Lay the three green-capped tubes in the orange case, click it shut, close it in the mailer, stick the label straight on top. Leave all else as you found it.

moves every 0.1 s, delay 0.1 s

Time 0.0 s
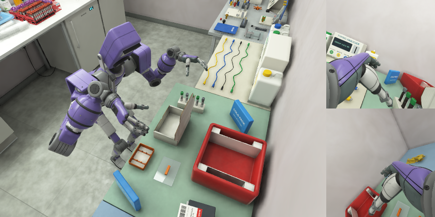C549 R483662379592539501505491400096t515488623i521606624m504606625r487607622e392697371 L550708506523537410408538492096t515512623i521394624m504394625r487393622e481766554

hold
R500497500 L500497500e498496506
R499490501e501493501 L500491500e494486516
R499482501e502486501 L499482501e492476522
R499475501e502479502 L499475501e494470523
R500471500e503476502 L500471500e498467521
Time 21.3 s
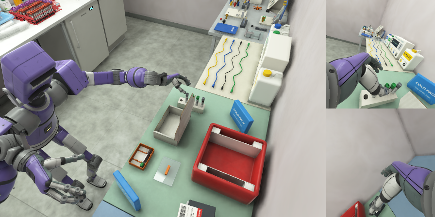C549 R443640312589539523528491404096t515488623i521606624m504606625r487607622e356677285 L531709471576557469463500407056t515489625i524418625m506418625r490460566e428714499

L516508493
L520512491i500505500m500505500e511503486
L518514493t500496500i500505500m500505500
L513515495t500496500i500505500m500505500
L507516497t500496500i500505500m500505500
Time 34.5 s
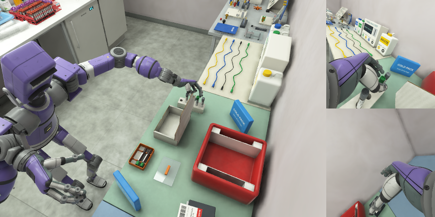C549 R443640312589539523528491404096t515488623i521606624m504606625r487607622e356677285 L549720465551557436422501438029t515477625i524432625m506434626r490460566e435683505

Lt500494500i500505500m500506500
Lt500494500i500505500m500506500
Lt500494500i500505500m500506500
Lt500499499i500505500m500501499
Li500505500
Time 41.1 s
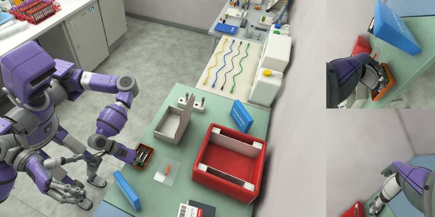C549 R443640312589539523528491404096t515488623i521606624m504606625r487607622e356677285 L463736373521590539411501545017t516472625i524440626m506441626r490457555e457674434

Lt500514500i500483500m500483500r500501505
Lt500510500m501488500r500501505
Lr500501504
Lr500501503
Lm500499500
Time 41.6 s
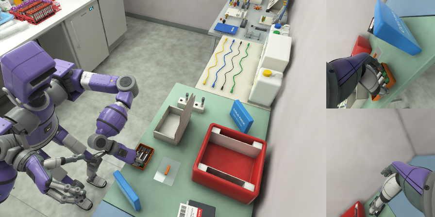C549 R443640312589539523528491404096t515488623i521606624m504606625r487607622e356677285 L463736373521590539411501545055t515489625i524419626m506419625r490459564e457674434

hold
Lt500499500
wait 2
L500498500
L501489500
L504479499499500501500
L517478496495499502500e501488511
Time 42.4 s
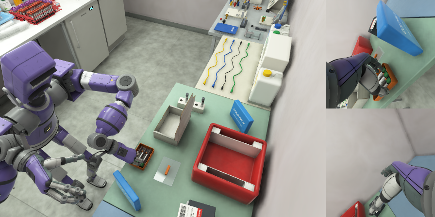C549 R443640312589539523528491404096t515488623i521606624m504606625r487607622e356677285 L463734373521590539411501545056t515489625i524418626m506418625r490460566e457673435

L532484493491498504500e502492517
L544492491489498506500e503501521
L549498490487498506500e502506517
L551501489486498506500
L551502488486498506500
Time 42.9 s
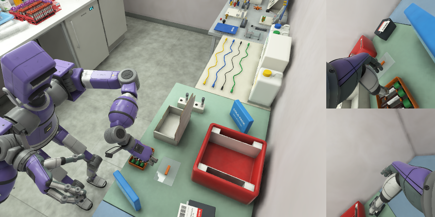C549 R443640312589539523528491404096t515488623i521606624m504606625r487607622e356677285 L482728368511597523409501542056t515489625i524418626m506418625r490460566e458671442

L548504489487498506500
L546502490487498505500
L536502493489498504500
L526502495492499503500
L513501496e500500499
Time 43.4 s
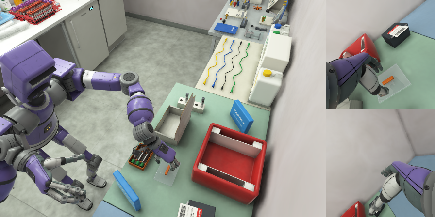C549 R443640312589539523528491404096t515488623i521606624m504606625r487607622e356677285 L504729362501600502408500539056t515488625i524418626m506418625r490460566e459677444

L504501498
hold
hold
L499511500t500498500i500503500m500503500
L499522500t500496500i500505500m500505500
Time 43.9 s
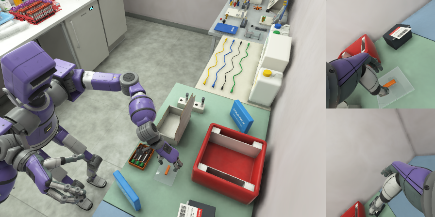C549 R442640312589539523528491404096t515488623i521606624m504606625r487607622e357677285 L506729362500600500408500539056t515488625i524418626m506418625r490460566e459677443

L500526500t499495500i500505500m500505500
L500522500t499496500i500505500m500505500
L500517500t500496500i500506500m500505500
L499512500t500496500i500506500m500505500
L500506500t500496500i500506500m500505500
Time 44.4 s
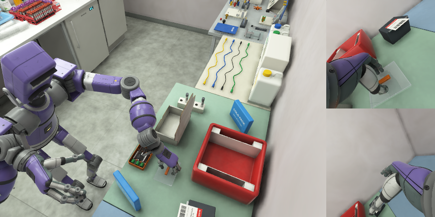C549 R443640312589539523528491404096t515488623i521606624m504606625r487607622e357677285 L505740362500600501408500539043t515483625i524426626m506425625r490460566e459682443

Lt500495500i500506500m500505500
Li500506500m500505500
Lt500494500i500506500m500505500
Lt500493500i500506500m500505500
Lt500492500i500506500m500505500
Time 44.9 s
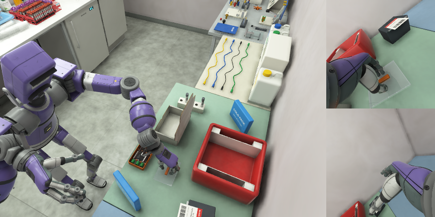C549 R442640312589539523528491404096t515488623i521606624m504606625r487607622e357677285 L505740362500600500408500539031t515480625i524436626m506434625r490460566e458683443

Lt501491499i500506500m500505500
Lt501490499i500506500m500505500
Lt501490499i499502500m500505500
Lt500493500m500505500
Lt500495500m500505500
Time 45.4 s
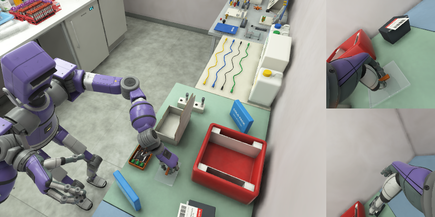C549 R443640312589539523528491404096t515488623i521606624m504606625r487607622e357677285 L506740361500600500408500539013t515470625i524443626m506442626r490460566e458683443

Lt500494500m500501500
Lt500493499
Lt500492499
Lt500491499m500501499
Lt500494498i500505498m500504498
Lt501488496i499508497m499508497r500500498
Lt501483493i498511496m499510495r500500497
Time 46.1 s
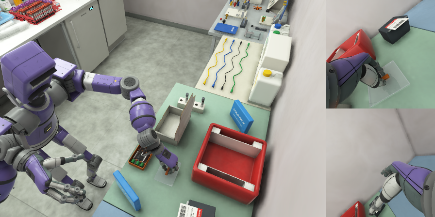C549 R442640312589539523528491404096t515488623i521606624m504606625r487607622e357677285 L505740361500600500408500539009t515466625i524442626m507442626r490460566e458683443

L500501501t501482494
L499491502m500509496r500500497
L496481504i499509497r500500497
L484475511499500501500t502482494e502484517
L469479519499500503500r500499497e501485529
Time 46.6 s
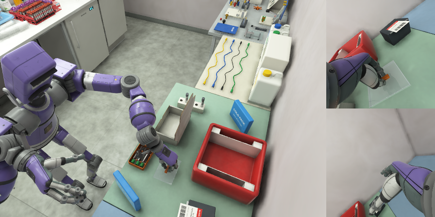C549 R443640312589539523528491404096t515488623i521606624m504606625r487607622e357677285 L504735363500600500408500539007t515465625i524443626m507443626r490460561e459681444

L460483526499500504500e499488537
L457486528499500504500e498492535
L458488528499500505500r500499498e496493535
L459491527500500505500
L468490521500500504500
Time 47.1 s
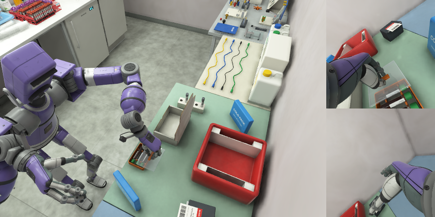C549 R443641312589539523528491404096t515488623i521606624m504606625r487607622e357677285 L485728375495600498408496539007t515465625i524444626m507443626r490458558e458676461

L476494516r500499499
L487496508
L495499503
L500500500500500501500
hold
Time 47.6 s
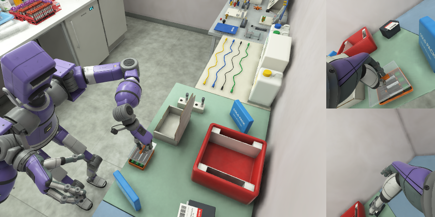C549 R443640312589539523528491404096t515488623i521606624m504606625r487607622e356677285 L475725381491600498408493539007t515465625i524444626m507443626r490457556e457675468

L500502500
L500509499501501500500
L499517497501503500500t503482494
L500518497
L499515499
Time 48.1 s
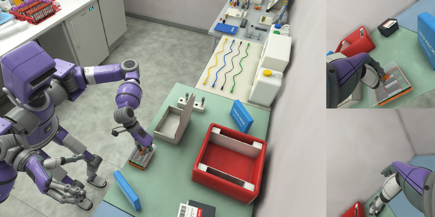C549 R443640312589539523528491404096t515488623i521606624m504606625r487607622e356677285 L475730381491600499409492541007t515465625i524443626m507443626r490457556e457676468

L498509499
L496504498
L495501498
L495500498e501496497
L496501499501500498500
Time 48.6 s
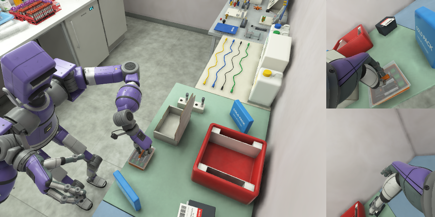C549 R443640312589539523528491404096t515488623i521606624m504606625r487607622e356677285 L473733380491600499409492541007t516465625i524443626m507443626r490457556e457679467

L498501499501500497500
L499501500501500497500
L499502500501500497500
L499502500500500497500
L498502500500500497500
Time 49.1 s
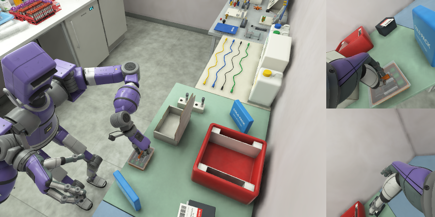C549 R443640312589539523528491404096t515488623i521606624m504606625r487607622e357677285 L472734380495600500409495541007t516465625i524443626m507443626r490457556e457678466

L499502500501500497500
L499502499501500497500
hold
L499500500500500499500
hold
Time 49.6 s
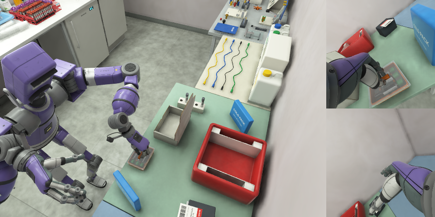C549 R443640312589539523528491404096t515488623i521606624m504606625r487607622e357677285 L472735379500600501409500541007t516465625i524443626m507443626r490457556e457679465

hold
L500503500
L501506500
L501509500
L501511501
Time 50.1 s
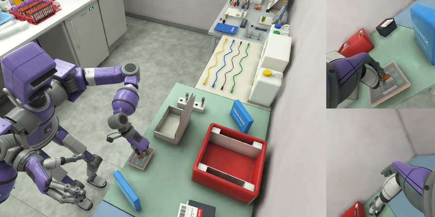C549 R442640312589539523528491404096t515488623i521606624m504606625r487607622e357677285 L472735379501600501409500541007t516465625i524443626m507443626r490457556e457679465

L501514501
L501516501t501482494
hold
L501517501
hold
hold
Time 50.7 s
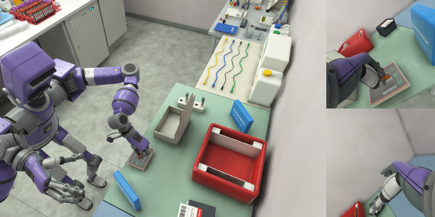C549 R442640312589539523528491404096t515488623i521606624m504606625r487607622e357678285 L472736379500600500409500541007t515466625i524444626m507444625r490457556e457680465

L500509501
L500501501
L501491501
L502481503e499488503
L507472510e497483511
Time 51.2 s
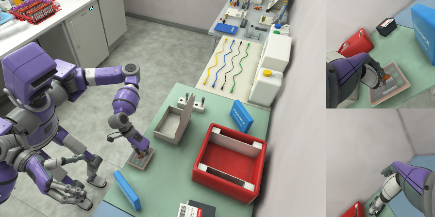C549 R443641312589539523528491404096t515488623i521606624m504606625r487607622e357678285 L472735380500600501409499541007t515465625i524444626m507443626r490457556e457679465

L515468517e495484518
L523468526e492487525
L528468531e489486531
L531470534500499500500
L532474536
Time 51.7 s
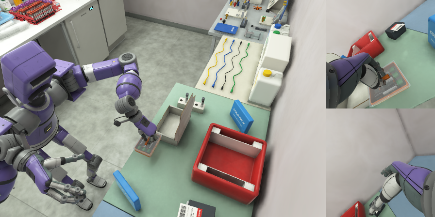C549 R443640312589539523528491404096t515488623i521606624m504606625r487607622e356677285 L483717391500600501409500541007t515465625i524444626m507443626r490457556e454672476

L533482537
L536487540
L537495541
L536502540
L534508538500499499500e492504514
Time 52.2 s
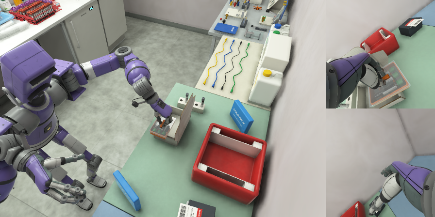C549 R443640312589539523528491404096t515488623i521606624m504606625r487607622e356677285 L501711411500600501409500540007t515465625i524444626m507443626r490457556e448671489

L532511535e493503511
L525510528
L517507520
L508505511
hold
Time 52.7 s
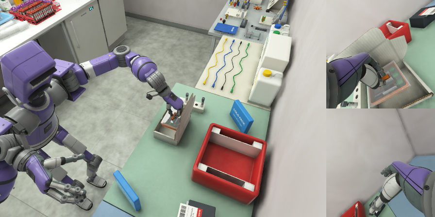C549 R443640312589539523528491404096t515488623i521606624m504606625r487607622e356677285 L513715426500600501408500540007t515465625i524444626m507443626r490457556e445673494

L500499499
L500499499
hold
hold
L500511500
L500522500
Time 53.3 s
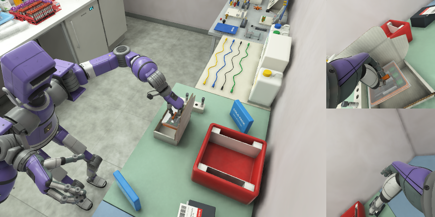C549 R443640312589539523528491404096t515488623i521606624m504606625r487607622e356677285 L514716426501600501408500540007t515465625i524444626m507443626r490457556e444673495

L499529500
L500528500
L500528500
L500526500
L499520500
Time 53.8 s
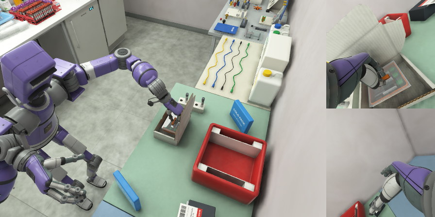C549 R443640312589539523528491404096t515488623i521606624m504606625r487607622e356677285 L514729426501600501408500540007t515465625i524444626m507443626r490457556e444678495

L500514500e501501499
L500506500
hold
L500502500500500501500
hold
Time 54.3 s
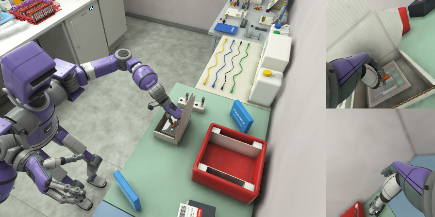C549 R442640312589539523528491404096t515488623i521606624m504606625r487607622e357677285 L514735426501600501408501540007t515465625i524444626m507443626r490457556e445679495

hold
Lt502486496i498506498m499507497
L500501500t501495499i499502499m500502499
L500498500t500501500i500499500m500499500
L500494500t500501500m500499500
L499482501t500502500i500498500m500498500
L499471502t500502500i500497500m500498500
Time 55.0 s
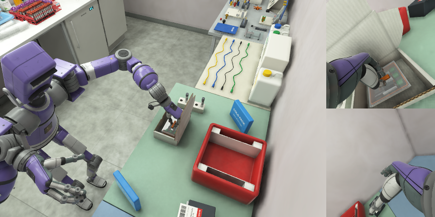C549 R443641312589539523528491404096t515488623i521606624m504606625r487607622e357677285 L514734426500600501408500540010t515467625i524442626m507442626r490457556e445679494

L497464508t500505500i500493500m500493500r500501504
L494460516t500509500i500490500m500490500r500502506
L491459524t500507499m499492499r500502507
L490463527r500501505
L491469524r500501504
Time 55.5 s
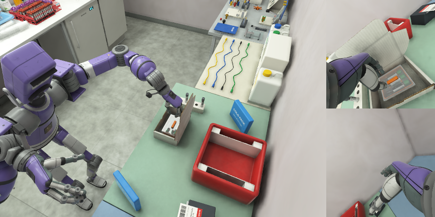C549 R443640312589539523528491404096t515488623i521606624m504606625r487607622e357677285 L512716432501600501408500540028t515475625i524432626m507432626r490459562e441674499

L493479517
L497490508
L499496503
hold
hold
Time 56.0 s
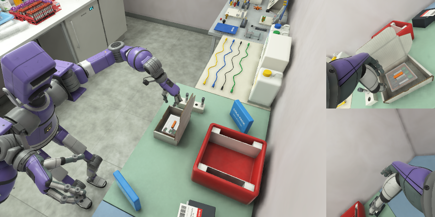C549 R443640312589539523528491404096t515488623i521606624m504606625r487607622e357677285 L509706440500600501408500540030t515476624i524431626m506431625r490460566e437673504

hold
B500502500
B500505500
B499510500
B498514500
B498518500
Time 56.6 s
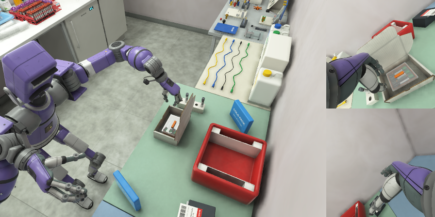C549 R443641313589539523528491404096t515488623i521606624m504606625r487607622e357677287 L510706441500600501408500540030t515476624i524431626m506431625r490460566e437673505

B498521500
B498524500
B497527500
B497530500
B497532500
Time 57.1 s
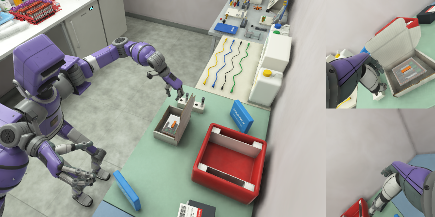C549 R447641325589539523528491404096t515488623i521606624m504606625r487607622e361677298 L513706452500600501408500540030t515476624i524431626m506431625r490460566e441673516

B497535500
B496536500
B496538500
B496540500
B496540500
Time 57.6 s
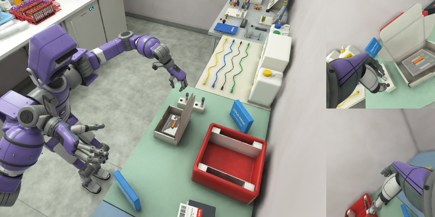C549 R452641340589539523528491404096t515488623i521606624m504606625r487607622e367677315 L519706468500600501408500540030t515476624i524431626m506431625r490460566e447673534

B496540500
L500500500 B496541500
B496540500
B496539500
B497537500
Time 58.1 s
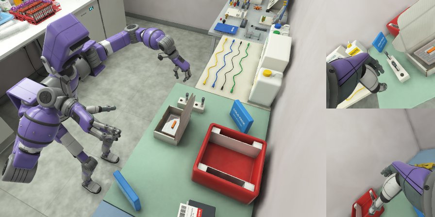C549 R459640362589539523528491404096t515488623i521606624m504606625r487607622e374677335 L526706490500600501408500540030t515476624i524431626m506431625r490460566e454673554

B497535500
B497533500
B497531500
B497528500
B497525500
